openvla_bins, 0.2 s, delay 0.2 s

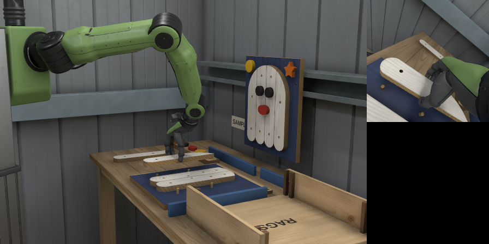R -27 121 1554, -1 98 19, -51 -16 84, 49, tips 15 14 124, 24 78 125, 6 78 125, -10 43 56. Base. Camera 486, 0 -98 -19

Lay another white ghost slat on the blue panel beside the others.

128 128 127 128 128 128 90 128 128 128 128 128 128 128 128 128 128 128 128 128 128 123
